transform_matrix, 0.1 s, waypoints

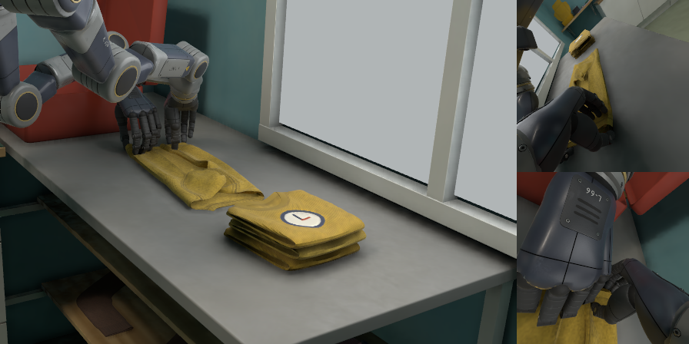R 502 258 16, -1 -3 -100, 31 95 -3, 35, tips 15 22 124, 21 72 125, 4 73 125, -13 71 122, -28 73 109. L 401 259 17, 1 -9 -100, -11 99 -9, 35, tips 15 -21 124, 21 -72 126, 4 -72 126, -12 -72 122, -28 -74 109. Base. Camera -205 -1252 527, 50 80 -33, 86 -51 5
right matrix: -0.951 0.309 -0.009 0.502 0.309 0.950 -0.033 0.258 -0.002 -0.034 -0.999 0.016; gripper: 0.035; thumb: 0.015 0.022 0.124; index: 0.021 0.072 0.125; middle: 0.004 0.073 0.125; ring: -0.013 0.071 0.122; little: -0.028 0.073 0.109
left matrix: -0.994 -0.111 0.012 0.401 -0.112 0.989 -0.094 0.259 -0.002 -0.094 -0.996 0.017; gripper: 0.035; thumb: 0.015 -0.021 0.124; index: 0.021 -0.072 0.126; middle: 0.004 -0.072 0.126; ring: -0.012 -0.072 0.122; little: -0.028 -0.074 0.109
base: 0.000 0.000 0.000

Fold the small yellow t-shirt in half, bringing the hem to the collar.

right matrix: -0.951 0.308 -0.009 0.502 0.308 0.951 -0.033 0.255 -0.002 -0.034 -0.999 0.014; gripper: 0.017; thumb: 0.016 0.037 0.121; index: 0.021 0.065 0.124; middle: 0.004 0.069 0.124; ring: -0.013 0.068 0.122; little: -0.027 0.070 0.109
left matrix: -0.994 -0.111 0.010 0.402 -0.112 0.988 -0.103 0.255 0.001 -0.103 -0.995 0.012; gripper: 0.022; thumb: 0.016 -0.033 0.122; index: 0.021 -0.065 0.124; middle: 0.004 -0.068 0.125; ring: -0.012 -0.066 0.122; little: -0.028 -0.069 0.109
